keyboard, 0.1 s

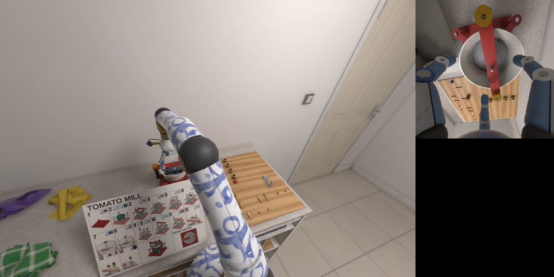R -186 507 529, -1 100 -1, 42 1 91, 112, tips 0 -65 146, 55 32 147, -54 32 146. Base. Camera 1621, 0 57 82, 100 0 0

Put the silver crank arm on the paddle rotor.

> d24 w2 q4 x18 thumb 0 3 0 index -3 -2 0 middle 3 -2 0
